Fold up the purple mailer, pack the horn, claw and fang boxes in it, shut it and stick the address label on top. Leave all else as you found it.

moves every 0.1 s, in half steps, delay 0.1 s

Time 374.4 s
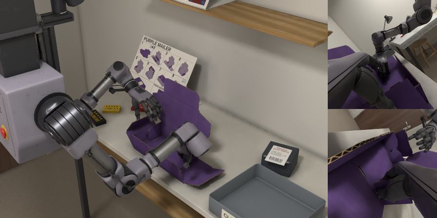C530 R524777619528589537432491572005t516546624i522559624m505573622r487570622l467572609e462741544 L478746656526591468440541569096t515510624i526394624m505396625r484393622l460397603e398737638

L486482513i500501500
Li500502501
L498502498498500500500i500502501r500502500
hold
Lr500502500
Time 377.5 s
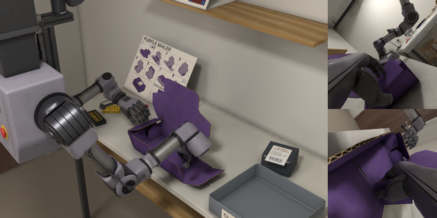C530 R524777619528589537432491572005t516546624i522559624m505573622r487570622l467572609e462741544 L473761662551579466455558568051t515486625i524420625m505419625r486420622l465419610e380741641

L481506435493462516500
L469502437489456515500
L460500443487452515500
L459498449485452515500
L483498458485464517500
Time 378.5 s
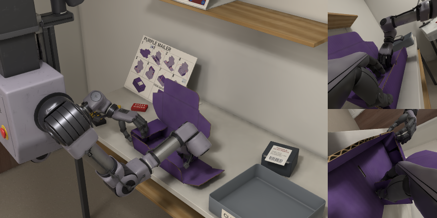C530 R524777619528589537432491572005t516546624i522559624m505573622r487570622l467572609e462741544 L471762641539589476414545524052t515487625i524420625m505419625r486420622l465419610e375751608

L511520514488500513500
L499528506492500510500
L495528503496500509500t498498499
L494528501t497498499r500504501
Lt498497500i500502500m500501501r500501501l500502500
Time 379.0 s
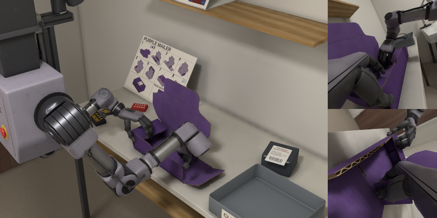C530 R524777619528589537432491572005t516546624i522559624m505573622r487570622l467572609e462741544 L474764643532589469411540521053t517488625i524420625m505419625r486415621l465419610e380750613

Lt498493500i500504500m500502501l501505500
Lt499507500i500499500m500501500r500501500l500499500
Lt497519500i500498500m500501500r500501500l500498500
Lt497521500
Lt498518498
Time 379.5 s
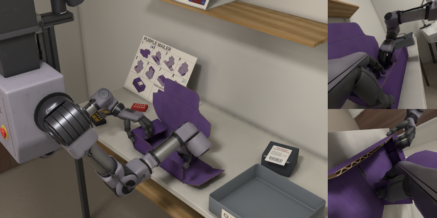C530 R524777619528589537432491572005t516546624i522559624m505573622r487570622l467572609e462741544 L474764644533589469411540522060t516494625i523420625m505417624r486413620l465420610e380750613

Lt498513496
Lt499506498m500502501
Lt500501500
hold
hold
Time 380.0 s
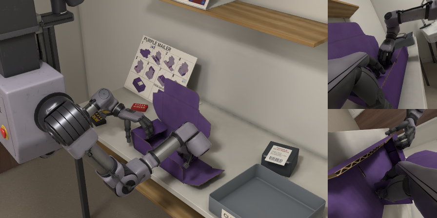C530 R524777619528589537432491572005t516546624i522559624m505573622r487570622l467572609e462741544 L474764644533589469411540522081t513514622i524420625m505416624r486412621l465419610e380750613

hold
L496514501
L498508500500500510500
L500502500502502512500
L500496502504504509500
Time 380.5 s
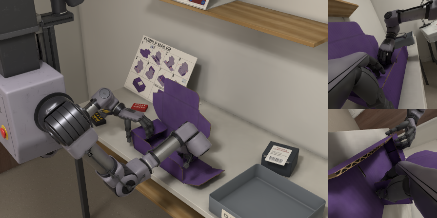C530 R524777619528589537432491572005t516546624i522559624m505573622r487570622l467572609e462741544 L474764644531590469410538522079t514513623i524420625m505417624r486413621l465419610e381750613

L497498507507516507500r500501500
L493500514511530504500
L494500522514542499500r500501500
L497502527517548494500
L502502528518548490500
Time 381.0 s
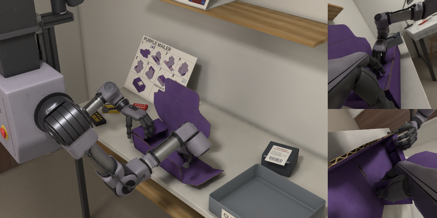C530 R524777620528588537432491572005t516546624i522559624m505573622r487570622l467572609e462741544 L474763647523593472417534545080t516513623i524420625m505417625r486415621l465419610e386748619

L505502525518542490500
L509500523519532492500
L510498520517524492500
L506498511511512496500
hold
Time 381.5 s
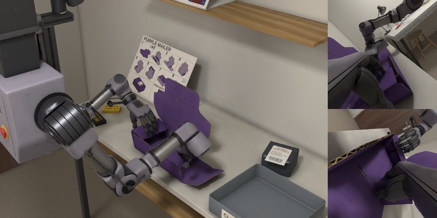C530 R524777620528588537432491572005t516546624i522559624m505573622r487570622l467572609e462741544 L477763653523595480439530573079t514513623i524419625m505418625r486415621l465419610e395742629

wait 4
L496504499
L494504499
hold
Li500501500
hold
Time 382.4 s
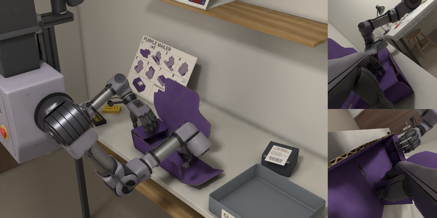C530 R524777620528588537432491572005t516546624i522559624m505573622r487570622l467572609e462741544 L476763653523595481439530573079t514513623i524419625m505418625r486415621l465419610e395741629

Lt501489502i500500501m500500501r501507501l502507500
Lt503478502i500500501r501512501
Lt503478502i499513500m500512501r501512501
Lt502483500i499514500m500510502r501513500
Lm500509502
Lt501488498m500511501
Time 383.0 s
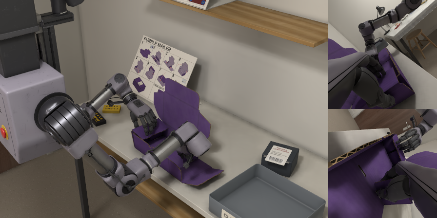C530 R524777620528589537432491572005t516546624i522559624m505573622r487570622l467572609e462741544 L477762653524595481439530573053t517491625i523424627m505421627r487432622l466426610e395741629

Lt502487498m500512500
Lm500512499r500502499
L496510501503500504500i500505499m500513498r500501500
Lt501488499
Lr500499500
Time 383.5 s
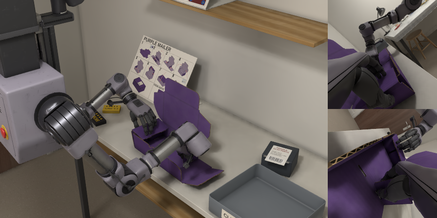C530 R524777620528588537432491572005t516546624i522559624m505573622r487570622l467572609e462741544 L477762653524595480440531573051t517490624i523426627m505422629r488436622l466426610e395741630

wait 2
L496504501503502504500
L496500503
L498498500503502504500
hold
L499504496i500502500m500511498
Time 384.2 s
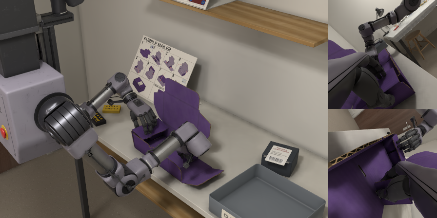C530 R524777620528588537432491572005t516546624i522559624m505573622r487570622l467572609e462741544 L477762653523595480441531575049t518490624i523428626m505423629r488435621l466426610e396741630

L501506496i500501500m500510498
L503510493503500504500
L503514493505500505500
L502518491506498507500
L504522491
